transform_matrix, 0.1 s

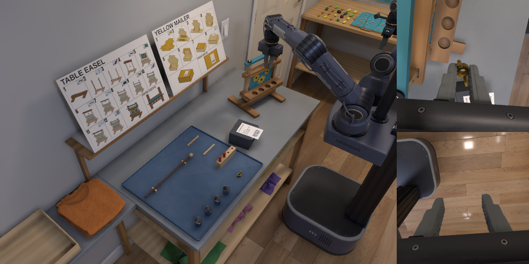R 126 -475 283, 0 -1 -100, 0 -100 1, 50. L 519 131 301, -2 -2 -100, -100 7 2, 15. Base. Camera -62 1449 1159, 45 -58 -69, -79 -61 0
right matrix: 1.000 -0.001 -0.002 0.126 -0.001 -1.000 -0.005 -0.475 -0.002 0.005 -1.000 0.283; gripper: 0.050
left matrix: -0.071 -0.997 -0.024 0.519 -0.997 0.071 -0.018 0.131 0.019 0.022 -1.000 0.301; gripper: 0.015
base: 0.000 0.000 0.000

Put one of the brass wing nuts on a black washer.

left matrix: -0.010 -1.000 -0.017 0.531 -1.000 0.010 -0.013 0.079 0.013 0.017 -1.000 0.322; gripper: 0.000
